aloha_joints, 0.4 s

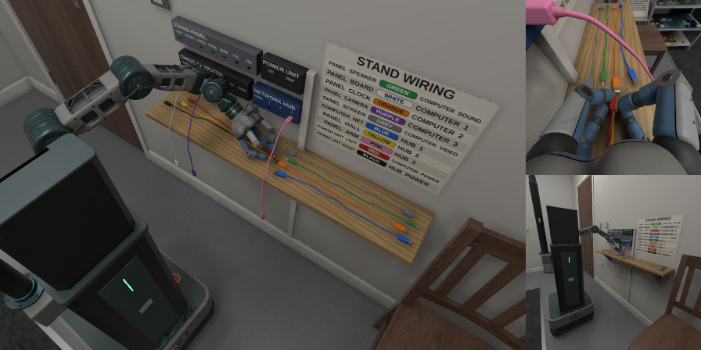R joints 56 50 67 59 56 19 171, -249 -590 805, -82 -2 -57, 39 71 -58, 21, tips 0 -13 158, 21 0 124, 0 26 157, -27 0 157. Torso joints 492. Base. Camera -701 50 1693, 36 -49 -80, -80 -60 0
[0.969, 0.872, 1.169, 1.024, 0.980, 0.331, 2.993, 0.13, 0.000, -0.013, 0.158, 0.021, 0.000, 0.124, 0.000, 0.026, 0.157, -0.027, 0.000, 0.157, 0.492, 0.000, 0.000, 0.000]

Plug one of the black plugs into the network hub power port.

[0.982, 0.837, 1.188, 0.963, 1.009, 0.408, 2.977, 0.13, 0.000, -0.014, 0.157, 0.021, 0.000, 0.125, 0.000, 0.027, 0.158, -0.026, 0.000, 0.157, 0.491, 0.000, 0.000, 0.000]
